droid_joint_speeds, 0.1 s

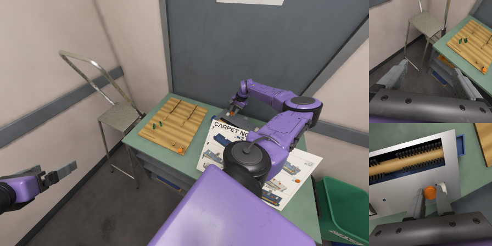R joints 74 108 83 72 83 80 -146, 257 -746 111, 8 2 -100, 99 -11 8, 26. L joints 143 54 45 129 75 36 30, 503 100 327, 57 -48 -67, -65 -76 0, 94. Torso joints 835. Base. Head -49 49. Camera 101 -59 709, 43 -49 -75, -75 -66 0

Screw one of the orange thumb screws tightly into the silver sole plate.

[0.02, 0.04, -0.11, 0.02, -0.01, -0.11, -0.08, 1.00, 0.00, 0.00, 0.00, 0.00, 0.00, 0.00, 0.00, 0.00, 0.000, 0.000, 0.000, 0.00, 0.00, 0.00]
